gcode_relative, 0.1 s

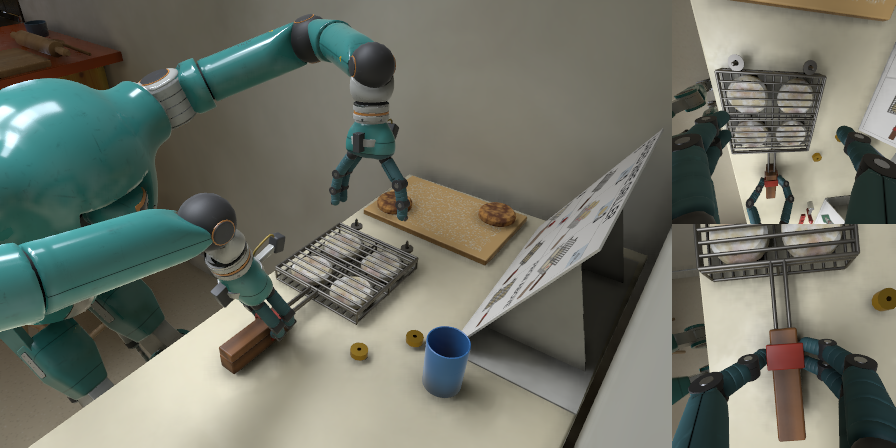R 495 -65 40, 10 33 -94, 96 -29 0, 31, tips 0 -23 144, 12 25 146, -12 25 146. L 567 176 134, 9 -17 -98, 96 -23 12, 119, tips 0 68 145, 12 -67 147, -12 -68 147. Base. Camera 832 -553 608, -34 76 -56, 91 41 0

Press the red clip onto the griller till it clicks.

T1 G91 G1 X-0.7 Y1.0 Z-3.6 A0.0 B0.0 C0.0 S15.7
T1 M100 (index) 0.0 1.0 0.9
T2 G91 G1 X0.0 Y0.0 Z0.0 A0.0 B0.0 C0.0 S118.3
